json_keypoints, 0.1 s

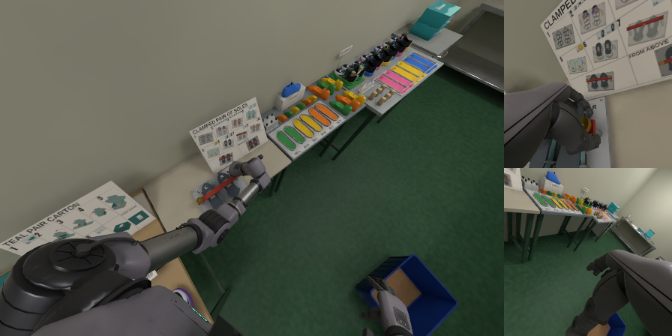R 297 -373 251, 0 0 -100, 100 0 0, 96, tips 15 -12 123, 26 105 124, 5 106 125, -16 106 122, -40 102 103. L 506 301 93, 0 0 -100, 8 -100 0, 21, tips 15 -22 124, 23 -71 126, 5 -44 74, -11 -40 66, -27 -38 60. Base. Head 32 64. Camera 213 33 949, 37 23 -90, 53 -85 0
{"right": {"points": [296.3, -372.5, 371.1, 238.6, -372.5, 251.0, 354.6, -372.5, 251.2], "thumb": [15.0, -12.1, 123.1], "index": [25.9, 105.4, 124.4], "middle": [5.0, 106.3, 125.3], "ring": [-16.1, 106.2, 121.7], "little": [-39.7, 102.0, 103.2]}, "left": {"points": [505.9, 300.8, 212.9, 507.9, 280.2, 92.9, 504.5, 320.9, 92.8], "thumb": [15.4, -21.7, 124.5], "index": [22.7, -71.5, 125.6], "middle": [5.0, -43.6, 74.0], "ring": [-11.3, -40.3, 66.0], "little": [-27.1, -37.8, 59.6]}, "base": [0.0, 0.0, 0.000], "head": [0.557, 1.116]}

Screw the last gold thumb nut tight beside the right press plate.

{"right": {"points": [296.1, -372.8, 371.0, 238.1, -372.8, 251.0, 354.1, -372.7, 251.1], "thumb": [15.0, -12.0, 123.1]}, "left": {"points": [488.6, 309.0, 213.0, 498.1, 290.9, 93.1, 479.9, 326.8, 93.0], "thumb": [15.3, -21.6, 124.4], "index": [22.6, -70.9, 125.7], "middle": [5.0, -43.6, 74.1], "ring": [-11.4, -40.2, 65.5], "little": [-27.2, -37.8, 59.0]}, "base": [0.0, -0.2, 0.000]}
